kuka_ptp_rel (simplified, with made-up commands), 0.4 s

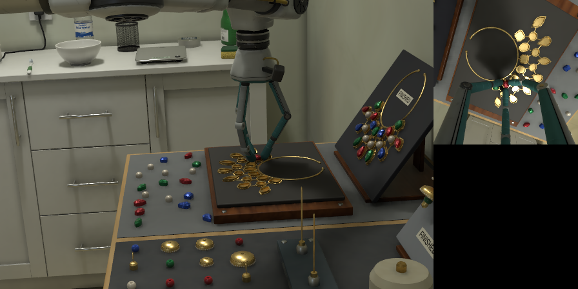R joints 99 11 -106 66 -80 78 55, 612 56 38, 0 0 -100, -100 1 0, 15, tips 0 -14 199, 12 7 199, -12 7 200. Torso joints 291. Base. Camera 569 -1212 489, -2 95 -32, 100 1 -4

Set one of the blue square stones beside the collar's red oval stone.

PTP_REL {A1 2.08, A2 3.48, A3 0.56, A4 5.91, A5 0.22, A6 0.92, A7 1.49}
GRIP(20.2)
SET_thumb({thumb_x 0.0, thumb_y -1.1, thumb_z 0.1})
SET_index({index_x 1.3, index_y 0.7, index_z 0.0})
SET_middle({middle_x -1.5, middle_y 1.2, middle_z 0.1})
